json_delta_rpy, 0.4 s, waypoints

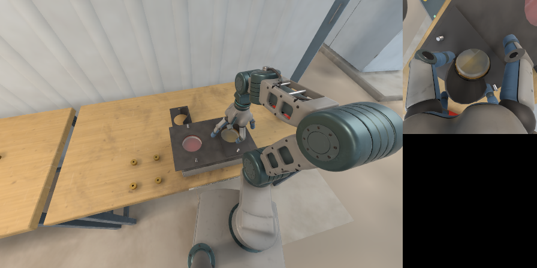R 421 76 143, 0 1 -100, 93 37 0, 97, tips 0 -55 157, 97 0 156, 0 61 158, -98 0 156. Base. Head 7 55. Camera 11 173 685, 56 7 -82, 13 -99 0

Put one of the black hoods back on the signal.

{"arm": {"position": {"x": 0.0, "y": 0.0, "z": -0.1}, "grip": 0.65, "thumb": {"thumb_x": 0.0, "thumb_y": -4.5, "thumb_z": 0.1}, "index": {"index_x": -0.1, "index_y": 0.0, "index_z": 0.1}, "middle": {"middle_x": 0.0, "middle_y": 5.2, "middle_z": -0.1}, "ring": {"ring_x": 0.1, "ring_y": 0.0, "ring_z": 0.1}}, "head": {"pan": -0.1, "tilt": -0.1}}
